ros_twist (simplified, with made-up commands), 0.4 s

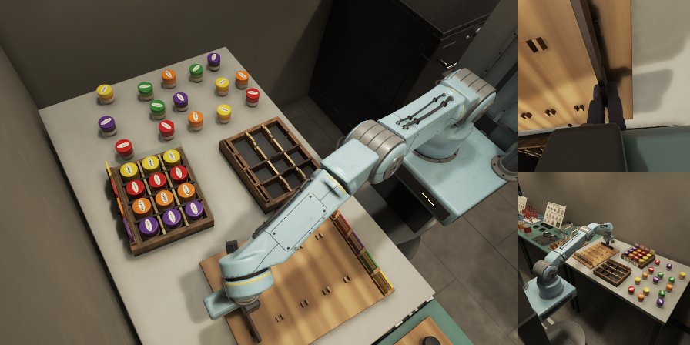R 770 98 41, 0 1 -100, 100 -8 0, 5. Base. Camera 911 247 861, -36 -41 -84, -83 54 9

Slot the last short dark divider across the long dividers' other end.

twist: {linear: {x: -0.001, y: -0.001, z: 0.158}, angular: {x: 0.00, y: 0.00, z: 0.00}}
gripper: {position: 0.000}
cmd_vel: {linear: {x: 0.000, y: 0.000}, angular: {z: 0.000}}
